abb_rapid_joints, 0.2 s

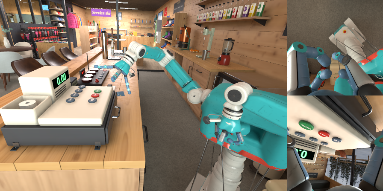R joints 21 127 -2 92 -69 60 146, 489 -559 177, 67 -18 -72, 58 73 36, 126, tips 0 -103 101, 104 0 100, 0 104 101, -104 0 101. L joints 113 23 -62 94 -72 100 8, 352 -43 34, 0 0 -100, 0 -100 0, 6, tips 0 0 123, 19 0 91, 0 -19 91, -19 0 91. Torso joints 274. Camera 914 17 432, -70 -59 -41, -66 75 5
T_ROB_R: MoveAbsJ [21.1,127.2,-1.8,91.7,-69.3,60.1,145.8], vmax, fine, tool0;
T_ROB_R: g_MoveTo 126.1;
T_ROB_R: Set_thumb [0.0,-103.5,100.9];
T_ROB_R: Set_index [103.8,0.0,100.5];
T_ROB_R: Set_middle [0.0,103.8,100.5];
T_ROB_R: Set_ring [-103.8,0.0,100.5];
T_ROB_L: MoveAbsJ [113.1,23.2,-62.4,93.8,-72.1,99.9,8.0], vmax, fine, tool0;
T_ROB_L: g_MoveTo 5.7;
T_ROB_L: Set_thumb [0.0,-0.1,123.0];
T_ROB_L: Set_index [19.1,0.0,91.0];
T_ROB_L: Set_middle [0.0,-19.2,90.7];
T_ROB_L: Set_ring [-19.1,0.0,91.0];
Set_torso [273.7];

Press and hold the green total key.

T_ROB_R: MoveAbsJ [11.2,127.4,3.8,86.8,-68.9,56.0,144.4], vmax, fine, tool0;
T_ROB_R: Set_thumb [0.0,-105.4,98.5];
T_ROB_R: Set_index [104.9,0.0,99.1];
T_ROB_R: Set_middle [0.0,104.9,99.1];
T_ROB_R: Set_ring [-104.9,0.0,99.1];
T_ROB_L: g_MoveTo 5.9;
T_ROB_L: Set_thumb [0.0,0.3,123.7];
T_ROB_L: Set_index [19.2,0.0,90.9];
T_ROB_L: Set_middle [0.0,-19.3,90.6];
T_ROB_L: Set_ring [-19.2,0.0,90.9];
